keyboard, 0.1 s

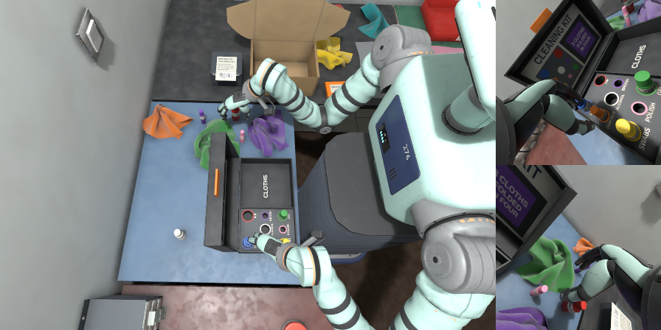R -26 731 472, 0 100 0, -100 0 -1, 52, tips 13 7 105, 18 71 106, 3 72 105. L 64 769 83, 0 100 4, 90 2 -44, 40, tips 13 -13 105, 18 -66 106, 3 -66 105. Base. Camera 870, 2 92 39, 100 -2 0

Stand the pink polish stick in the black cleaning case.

R> d6 f6 s4 x7 thumb 0 6 -1 index 0 -3 -1 L> a3 r6 s15 k1 e3
